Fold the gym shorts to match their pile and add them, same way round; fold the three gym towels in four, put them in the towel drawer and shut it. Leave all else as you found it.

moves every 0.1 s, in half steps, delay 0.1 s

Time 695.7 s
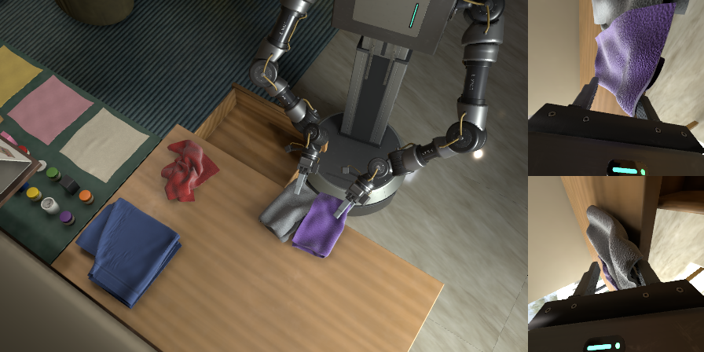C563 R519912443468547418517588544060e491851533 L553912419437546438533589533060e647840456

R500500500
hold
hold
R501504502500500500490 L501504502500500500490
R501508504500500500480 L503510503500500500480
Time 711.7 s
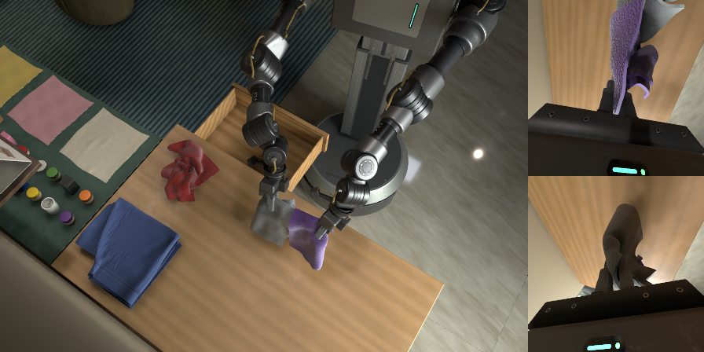C563 R497867410494590457541541581011e491805500 L532866387463590477557541571009e595796459

Re496486500
R500498500e503506501 L500500500
Re504514500
hold
hold
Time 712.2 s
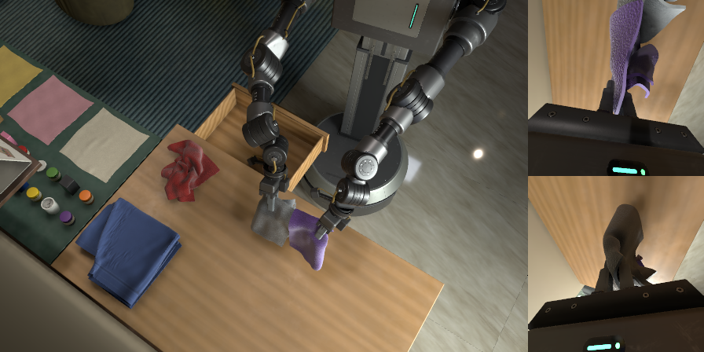C563 R497867410494590457541541581011e491806500 L532867387463590477557541571009e595796459

hold
hold
hold
hold
hold
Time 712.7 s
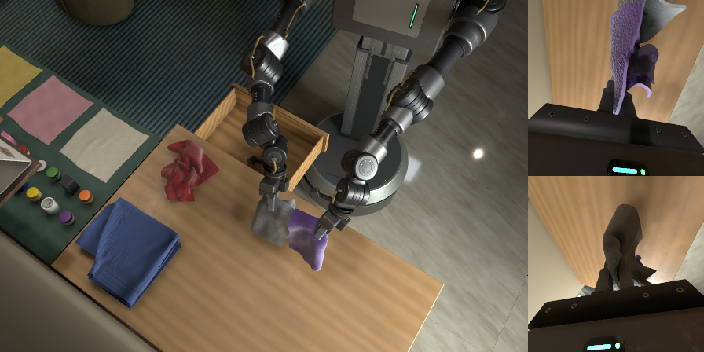C563 R497867410494590457541541581011e491806500 L532867387463590477557542571009e595796459

hold
hold
hold
hold
hold
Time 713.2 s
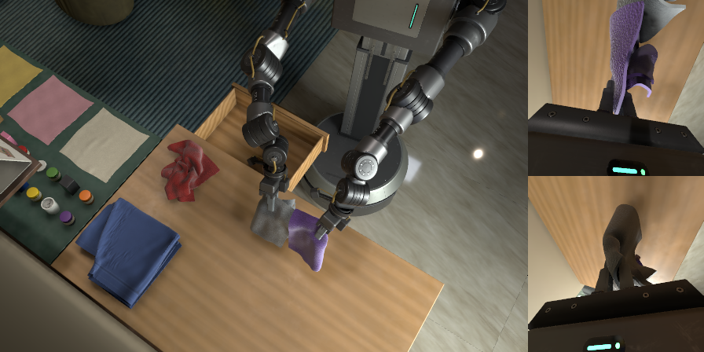C563 R497867410494590457541541581011e491805500 L532867387463590477557542571009e595796459

hold
hold
hold
hold
hold
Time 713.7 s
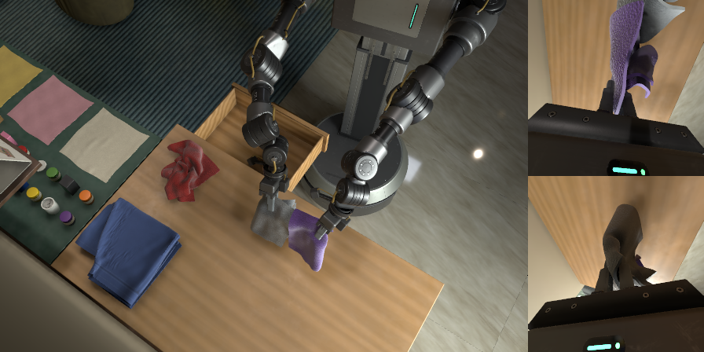C563 R497867410494590457541541581011e491805500 L532867387463590477557542571009e595796459

hold
hold
hold
hold
hold
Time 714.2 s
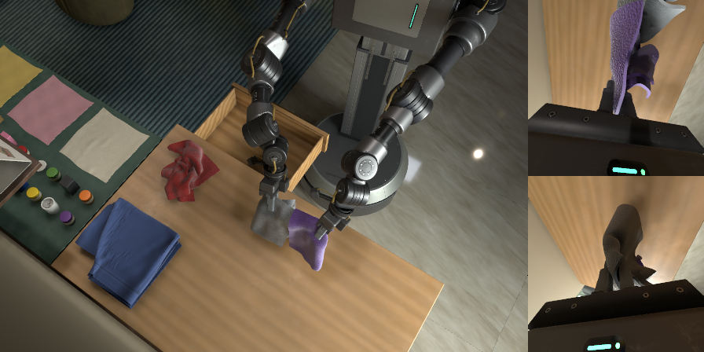C563 R497867410494590457541541581011e491805500 L532867387463590477557542571009e595796459

hold
hold
hold
hold
hold
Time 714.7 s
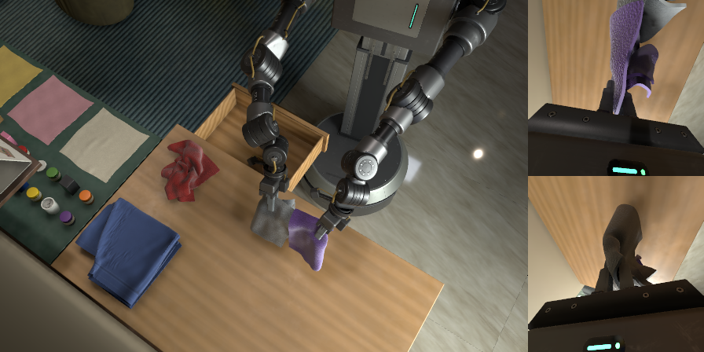C563 R497867410494590457541541581011e491805500 L532867387463590477557542571009e595796459

hold
hold
hold
hold
hold
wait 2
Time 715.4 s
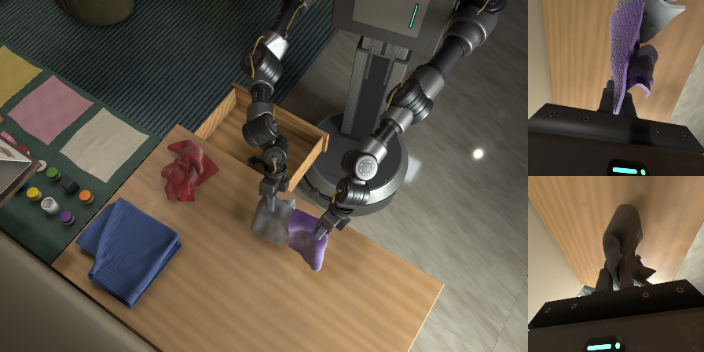C563 R497867410494590457541541581011e491805500 L532867387463590477557542571009e595796459

hold
hold
hold
Re499482496
Re494468496
Re495464493
